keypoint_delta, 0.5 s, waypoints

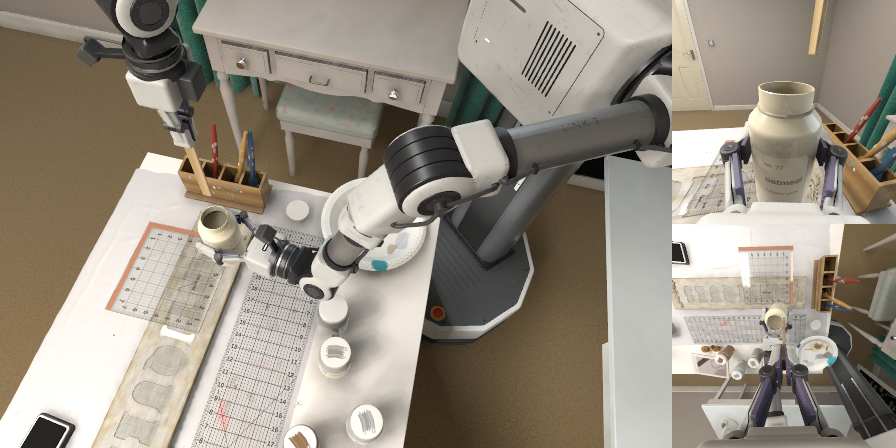R -199 538 420, -2 100 -3, 23 3 97, 3. L -203 780 392, -92 0 40, 40 0 92, 66. Camera 961, 2 89 46, 100 -3 0

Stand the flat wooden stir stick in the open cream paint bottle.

R508508462505500511503499502 L500499499497500493504500512
